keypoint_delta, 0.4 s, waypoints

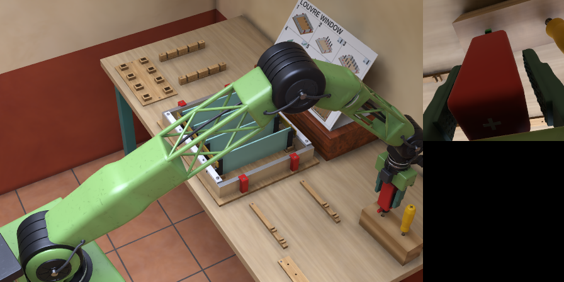R 506 1348 1177, -2 100 -1, 53 0 -85, 62. Base. Camera 1493, 0 69 73, 100 1 0

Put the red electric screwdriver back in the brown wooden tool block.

R500488500
